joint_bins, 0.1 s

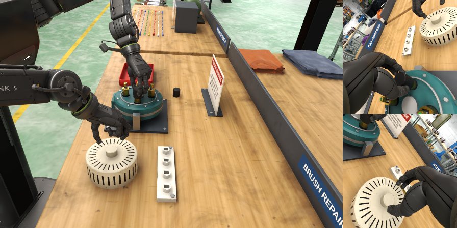R joints 116 57 -123 117 79 -40 31, 507 -173 999, 0 0 -100, 82 58 0, 46, tips 12 10 104, 20 68 105, 6 69 105, -9 33 56, -18 32 50. L joints 121 36 -126 115 77 -37 49, 505 68 1015, -1 2 -100, -80 60 2, 24, tips 12 -22 104, 20 -58 105, 5 -59 105, -8 -34 48, -18 -34 44. Torso joints 728. Base. Camera 731 -655 1435, -12 82 -56, 98 19 7

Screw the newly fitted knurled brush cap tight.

128 128 128 128 128 128 128 144 128 128 128 128 128 128 128 128 128 128 128 128 128 128 128 110 132 149 114 163 112 58 28 129 124 127 128 131 127 128 131 127 128 128 128 128 128 128 128 128 128 128
